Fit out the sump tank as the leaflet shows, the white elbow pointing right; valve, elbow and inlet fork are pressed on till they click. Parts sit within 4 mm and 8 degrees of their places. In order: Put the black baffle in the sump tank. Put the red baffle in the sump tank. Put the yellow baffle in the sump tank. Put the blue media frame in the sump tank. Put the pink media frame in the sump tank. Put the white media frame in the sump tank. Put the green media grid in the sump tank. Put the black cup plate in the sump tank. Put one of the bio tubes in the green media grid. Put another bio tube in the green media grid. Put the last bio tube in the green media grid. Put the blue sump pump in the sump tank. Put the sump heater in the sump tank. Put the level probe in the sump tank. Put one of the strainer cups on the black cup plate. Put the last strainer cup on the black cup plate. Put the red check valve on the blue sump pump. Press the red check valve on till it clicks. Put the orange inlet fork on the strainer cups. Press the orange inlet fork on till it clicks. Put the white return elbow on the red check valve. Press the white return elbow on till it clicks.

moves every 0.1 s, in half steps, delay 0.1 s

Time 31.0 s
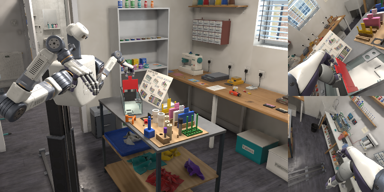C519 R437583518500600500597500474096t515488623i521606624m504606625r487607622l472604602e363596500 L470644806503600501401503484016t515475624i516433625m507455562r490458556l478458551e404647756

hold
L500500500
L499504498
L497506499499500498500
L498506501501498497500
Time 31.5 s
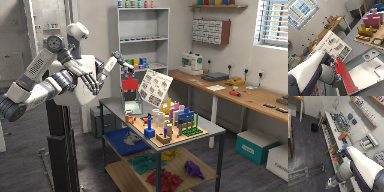C519 R437583518500600500597500474096t515488623i521606624m504606625r487607622l472604602e363596500 L470645806503600501401503484016t515475624i516433625m507455562r490458556l478458551e404647755

L497506499
L493506498
L494506500
L500506500t502490498r500499499
L504508501499500503500
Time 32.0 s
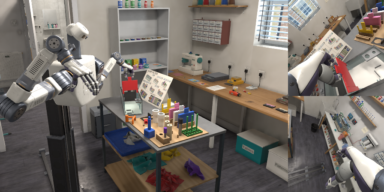C519 R437583518500600500597500474096t515488623i521606624m504606625r487607622l472604602e363596500 L469646806504600501402504483016t515475624i516433625m507455562r490458556l478458551e403648754

L504506501
L504506501499500503500
L502508499
L502510499501500502500
L504512501
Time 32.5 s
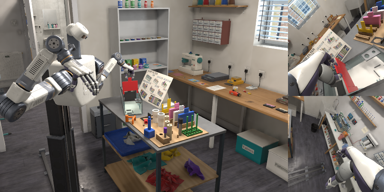C519 R437583518500600500597500474096t515488623i521606624m504606625r487607622l472604602e363596500 L470648806502600500402502483016t517476624i516434625m507455562r490457556l478458551e404648754

L501500502500500500500t500488497i500509498
hold
Lt500486497i501508498
hold
hold
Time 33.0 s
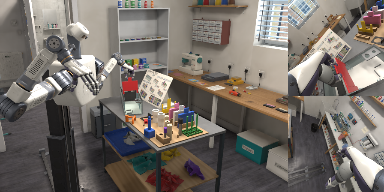C519 R437583518500600500597500474096t515488623i521606624m504606625r487607622l472604602e363596500 L470648806502600501402502483017t516476624i515434625m507455562r490457556l478458551e404648754

hold
L503494501
L503486501
L500484500t501489498i502511498
L499484498
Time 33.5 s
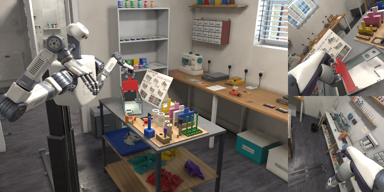C519 R437583518500600500597500474096t515488623i521606624m504606625r487607622l472604602e363596500 L470647806502600501402502483016t516475624i515433625m507455562r490457556l478458551e404648755

L500488500
hold
hold
L500500500
hold
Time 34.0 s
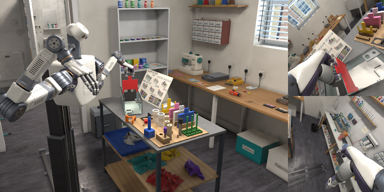C519 R437583518500600500597500474096t515488623i521606624m504606625r487607622l472604602e363596500 L470645806502600501402502483016t516475624i516433626m507455562r490457556l478458551e404647755

hold
hold
L500500500499500498500
L500504500499502498500
L500506500501502496500
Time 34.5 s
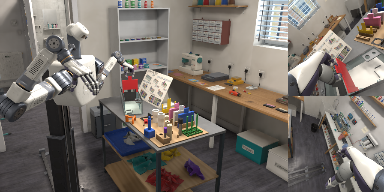C519 R437583518500600500597500474096t515488623i521606624m504606625r487607622l472604602e363596500 L470645806503600500401503483016t516475624i516433626m507455562r490457556l478458551e404647755

L500504500501502496500
L497504499501502497500
L494506500
L494506500
L498506501
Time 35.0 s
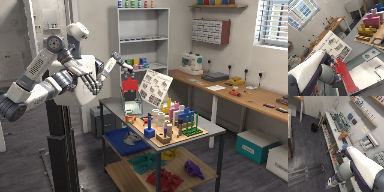C519 R437583518500600500597500474096t515488623i521606624m504606625r487607622l472604602e363596500 L469646806505600501401505485016t516475624i516433626m507455562r490457556l478458551e404648754

L504506499499500503500
L504506501
L504506501
L504508499501500502500
L502508499
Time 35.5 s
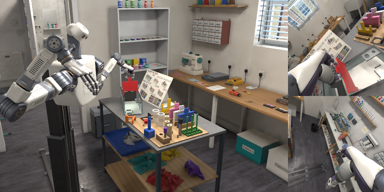C519 R437583518500600500597500474096t515488623i521606624m504606625r487607622l472604602e363596500 L470648806504600500401504485016t516475624i516433626m507455562r490457556l478458551e404648754

L503508501
L503506501
hold
hold
hold
L499518498
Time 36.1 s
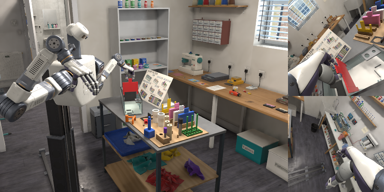C519 R437583518500600500597500474096t515488623i521606624m504606625r487607622l472604602e363596500 L471650806503600501401503485016t516475624i516433626m507455562r490457556l478458551e404649753

L500538500
L500548500
L500548500
L500550500
L500550500
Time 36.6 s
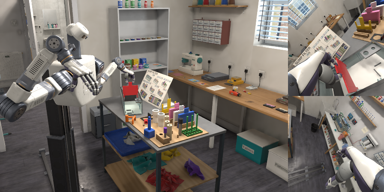C519 R437583518500600500597500474096t515488623i521606624m504606625r487607622l472604602e363596500 L471659806503600501401503485016t516475624i516433626m507455562r490457556l478458551e402653750

L500550500
L500548500
L498540501
L498530501
L500524500
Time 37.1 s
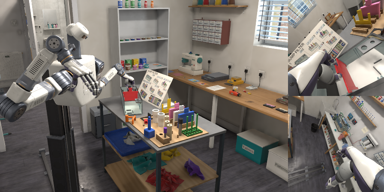C519 R437583518500600500597500474096t515488623i521606624m504606625r487607622l472604602e363596500 L470672806503600501401503485016t516475624i516433626m507455562r490457556l478458551e401657745

L500520500
L500512500
hold
hold
L500496500t500492498i501509497
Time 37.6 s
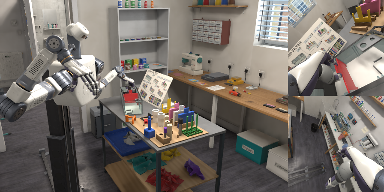C519 R437583518500600500597500474096t515488623i521606624m504606625r487607622l472604602e363596500 L470677806503600501401503485016t516475624i516433626m507455562r490457556l478458551e401658743

L500492500t500497499i500503499
L500478500t500501500i500499500
L503464497t500503500i500496500
L519452486500498500500t500505500i500495500
L537450471499496503500t500513500i500486500m500501505r500502504l500501504
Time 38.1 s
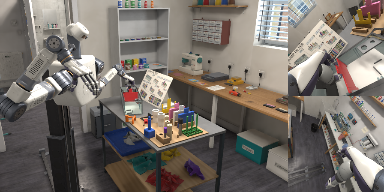C519 R437583518500600500597500474096t515488623i521606624m504606625r487607622l472604602e363596500 L471671806503600501401503484020t516478624i515430625m507455562r490457556l478458551e401657745

L561468455499494503500t500510500i500489500m500501506r500501504l500501503
L580490441500490500500t499506500m500500506r500502507l501502506
L586498435500490500500m500500506l500501503
L588500432498490501500m500500506r500500503l500500503
L586500435498490501500r500500502l500500502
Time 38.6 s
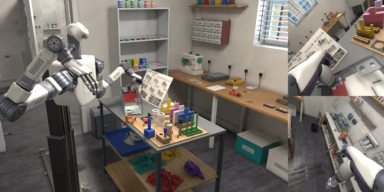C519 R437583518500600500597500474096t515488623i521606624m504606625r487607622l472604602e363596500 L490665791502600500403502477036t515488624i515418625m507456571r490460563l478460557e408658746

L586500435500490500500r500500502
L586500435500488500500r500500502e556508493
L586498435500488500500l501500501e562506491
L586498435500490500500r500500501
L586500435500490500500
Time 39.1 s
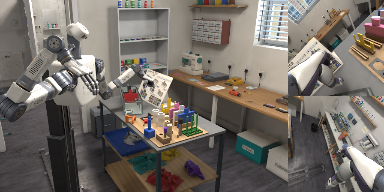C519 R437583518500600500597500474096t515488623i521606624m504606625r487607622l472604602e363596500 L514665773501600500406501467036t515488624i515418625m507456574r490459565l478461559e423660744

L586500435498490501500
L584500435498490501500
L586500435500490500500
L586500435500490500500
L582500436500490500500
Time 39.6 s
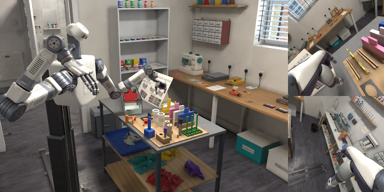C519 R437583518500600500597500474096t515488623i521606624m504606625r487607622l472604602e363596500 L535665757500600500409500459036t515488624i515418625m507456574r490460566l479461559e442658741

L574502443500490500500
L552514460
L527524479499498498500
L508518493
L500506500
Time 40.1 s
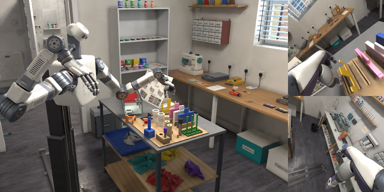C519 R437584518500600500597500474096t515488623i521606624m504606625r487607622l472604602e363596500 L552668744500600500412500452036t515488624i515418625m507456574r490460566l479461559e456656734

L498502501
hold
hold
hold
hold
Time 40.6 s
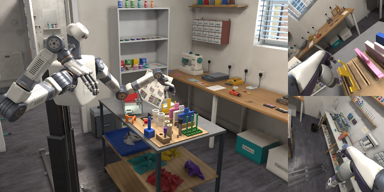C519 R437583518500600500597500474096t515488623i521606624m504606625r487607622l472604602e363596500 L552669744500600500412500452036t515488624i515418625m507456574r490460566l479461559e456656734

L501518502t500495500i500505500
L501534502
L500536500i500505500
L500528500t500496500i500505500
L500516500t500496500i500505500
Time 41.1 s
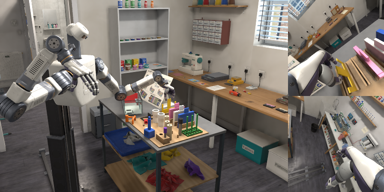C519 R437583518500600500597500474096t515488623i521606624m504606625r487607622l472604602e363596500 L552675744500600500412500452029t515483624i515424625m507456574r490460566l479461559e454658733

L500504500t500496500i500505500
Lt500496500i500505500
Lt500496500i500505500
L500500500t500495500i500505500
Lt500495500i500505500
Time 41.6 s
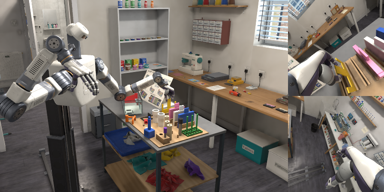C519 R437583518500600500597500474096t515488623i521606624m504606625r487607622l472604602e363596500 L552676744500600500412500452020t515478625i515431625m507456574r490460566l479461559e454659732

Lt500499500i500501500
Lt500495499i500505499m500500499r500500499
L500494500t501491497i501510497m500500497r500500497l500500497
L500486500t501489497i502512497
L500470500m500500497r500500497l501500497
L500456500t500488498i501512497m500500497r500500497l501499498
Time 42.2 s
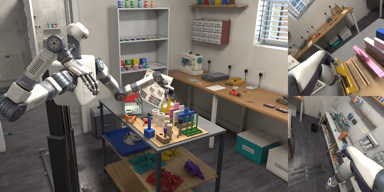C519 R437583518500600500597500474096t515488623i521606624m504606625r487607622l472604602e363596500 L552674744500600500412500452016t515476624i516433625m507456571r490460563l479460557e454658733

L499436503m500500497l501499498
L497420503t501488498m500500497r500500497l500500498
L488412510m500500497l500500498
L479416519500502500500m500500497r500499497l500500498
L465426534500506500500
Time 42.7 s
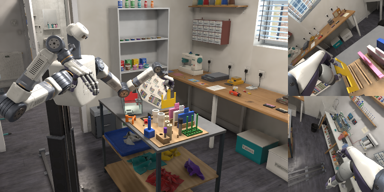C519 R437583518500600500597500474096t515488623i521606624m504606625r487607622l472604602e363596500 L550655746500600500412500452016t515476624i515434625m507456566r490460559l479460553e459653736

L453440549500508500500m500500497r500499498l500499498
L437458560500510500500
L427472567500510500500
L423482567500512500500m500499499r500499499l500499499
L420486565500512500500
